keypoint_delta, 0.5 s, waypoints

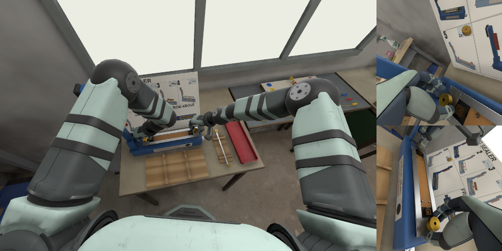R 39 651 394, -1 100 -2, -81 0 58, 28, tips 13 20 104, 20 60 105, 5 60 105, -8 35 48. L -210 650 348, -1 100 -1, 99 1 -14, 28, tips 13 -20 104, 20 -60 105, 4 -60 105, -8 -36 47. Base. Head 4 57. Camera 757, 0 84 54, 100 0 0

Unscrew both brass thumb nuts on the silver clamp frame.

R499499500458501487543501518t500504500i500496500m500496500r500499507 L499500500472499467532500532t499496500i500502501m501505501r500502508 B500500500
